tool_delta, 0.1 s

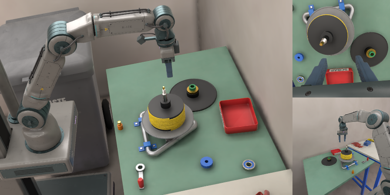R -45 1090 1327, 0 100 0, -6 0 100, 56. Camera 1379, -8 68 73, 99 12 0

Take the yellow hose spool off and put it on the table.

R519471519500500500500
